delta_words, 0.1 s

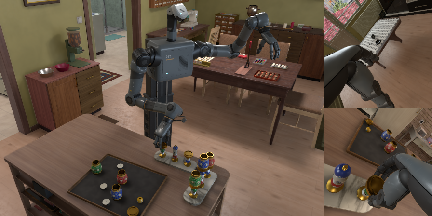R 21 919 1205, 1 100 0, -66 0 -75, 47, tips 15 15 123, 26 78 125, 6 78 124, -13 41 59. L 653 465 1535, 0 100 0, -49 0 87, 96, tips 17 13 122, 29 -106 123, 6 -107 125, -18 -107 121. Camera 1020, 1 49 87, 100 -2 0

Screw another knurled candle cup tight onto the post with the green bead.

R right 0 cw 16 close 15t503521496i499490498m500492498r500500499 L near 1
